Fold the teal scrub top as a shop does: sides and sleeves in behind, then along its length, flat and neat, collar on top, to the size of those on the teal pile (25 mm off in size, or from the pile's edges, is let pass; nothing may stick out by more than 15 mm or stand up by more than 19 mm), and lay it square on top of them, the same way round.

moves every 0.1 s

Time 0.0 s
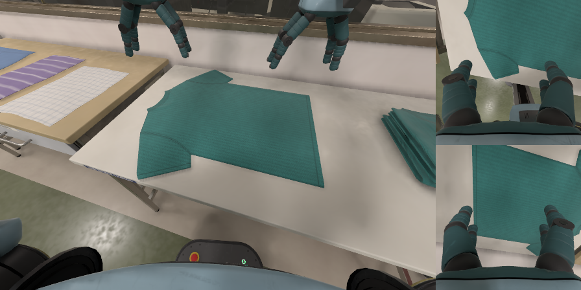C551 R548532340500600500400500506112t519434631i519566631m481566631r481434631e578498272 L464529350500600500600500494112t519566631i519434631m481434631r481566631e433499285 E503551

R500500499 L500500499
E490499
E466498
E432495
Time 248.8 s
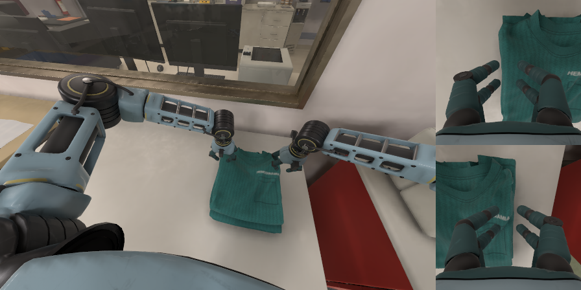C550 R565624327504598520598500480027t519478631i519522631m481522631r481478631e611548262 L505624340504598520598500480027t519522631i519478631m481478631r481522631e433543317 E515550

R492500463498500500500 L493500463498500500500
R492500460498500500500 L492500460498500500500
R492500461 L492500460497500501500
R494500469498500500500 L493500468
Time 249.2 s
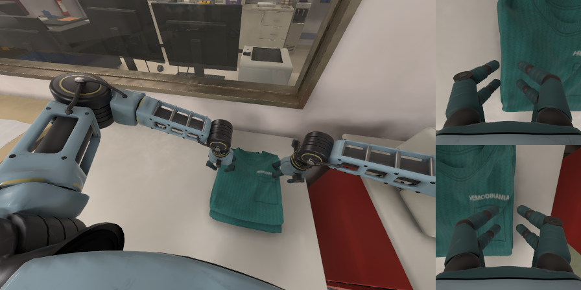C550 R563624316504598519598500480027t519478631i519522631m481522631r481478631e615547257 L503624328504598518598500481027t519522631i519478631m481478631r481522631e430543317 E515550

R496500480 L495500480
L498500491499500500500
hold
hold
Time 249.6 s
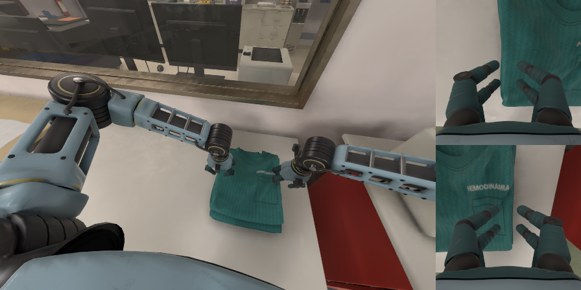C550 R562624312504598518598500480027t519478631i519522631m481522631r481478631e616548255 L502624324503598517598500481027t519522631i519478631m481478631r481522631e429543317 E515550

hold
R497499488499500500500 L497499488
R495499477 L495499476499500500500e499496499
R493500466498500501500 L493500465498500500500
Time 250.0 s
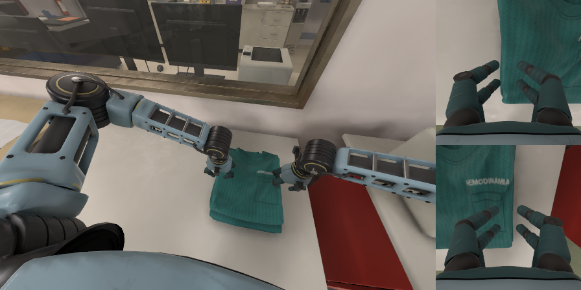C550 R562624308504599517598500480027t519478631i519522631m481522631r481478631e617547254 L501624320503599517598500481027t519522631i519478631m481478631r481522631e429542316 E515550

R492500460498500501500 L492500460
R492500460497500501500e507498487 L491500460498500501500
R492500463 L492500464498500501500
R494500474 L494500475
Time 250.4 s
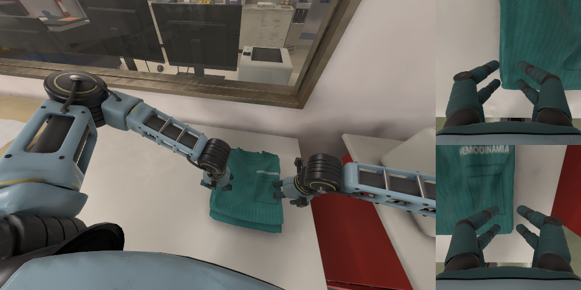C550 R559624296502599515598500480027t519478631i519522631m481522631r481478631e619548249 L499624308503599515598500481027t519522631i519478631m481478631r481522631e428542317 E515550

hold
L498500494499500500500
hold
hold
hold
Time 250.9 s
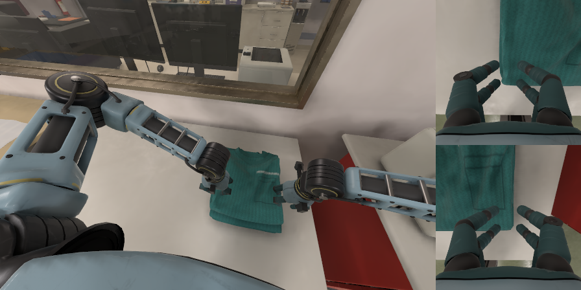C550 R559625294502599514598500480027t519478631i519522631m481522631r481478631e620548248 L498625306503599514598500481027t519522631i519478631m481478631r481522631e428542317 E515550

R500500507499500500500t500501500i500497499m500497499r500503499 L505499506
R500500515t500505499i500492498m500492498r500508498 L510500513499500500500t500499500i500501500m500502500r500499500
R500500524498500500500t500501500i500497499m500497499r500503499 L515500520498500500500m500501500
R499501530497500500500t500505499i500492498m500492498r500508498 L518501525497500501500
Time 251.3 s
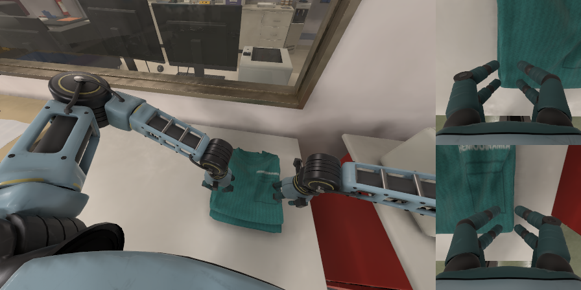C550 R559625298502599513598500480020t519481630i519517630m481517630r481483630e619548251 L501625309503599513598500481026t519521631i519479631m481479631r481522631e430543317 E515550

R499502534497500501500t500499501i500503501m500503501r500497501 L520502528497500501500t500496499i500506499m500506499r500494499
R499503536497500501500i500502501m500502501r500498501 L522503530497500501500t500499500i500501500m500501500r500499500
R499504538496500501500t500498501i500505502m500504502r500496502 L523504532496500500500t500496499i500505499m500506499r500495499
R499505539496500501500t500501500i500501501m500501501r500499501 L524505533496500500500t500500501i500500501m500501500r500499500
